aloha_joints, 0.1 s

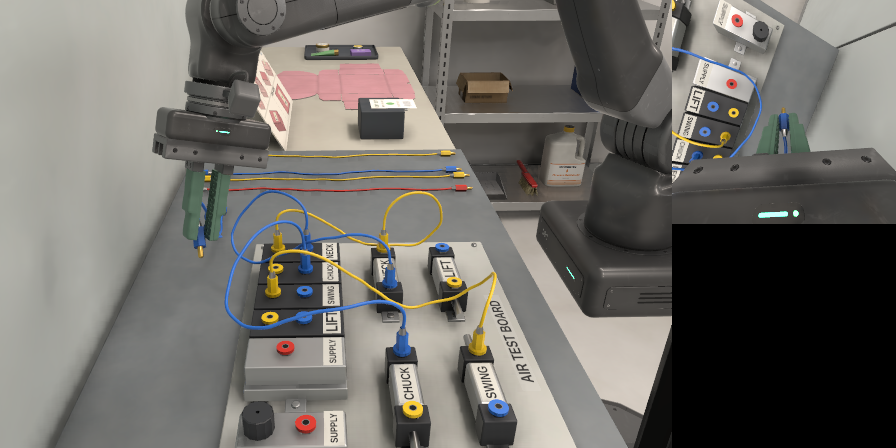R joints -27 50 48 11 66 86, 701 304 209, 17 29 -94, 85 43 29, 12. Torso joints 454. Base. Camera 571 898 524, -2 -88 -47, -100 2 0
[-0.476, 0.866, 0.839, 0.198, 1.149, 1.493, 0.11, 0.454, 0.000, 0.000, 0.000]

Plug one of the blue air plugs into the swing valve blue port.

[-0.532, 0.718, 1.060, -0.079, 1.041, 1.491, 0.00, 0.454, 0.000, 0.000, 0.000]
